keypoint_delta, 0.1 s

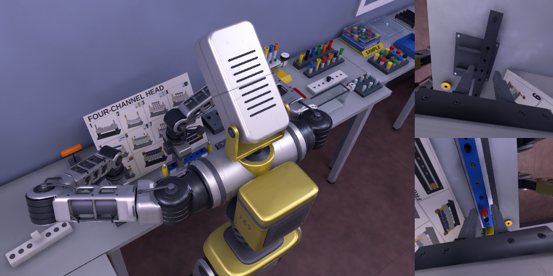R -71 1090 820, 0 100 0, 56 0 -83, 27. L -268 1148 716, 0 100 0, -56 0 83, 38. Base. Camera 1216, 2 76 65, 100 -3 0

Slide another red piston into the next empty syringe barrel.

R501472501 L500500500 B500500500
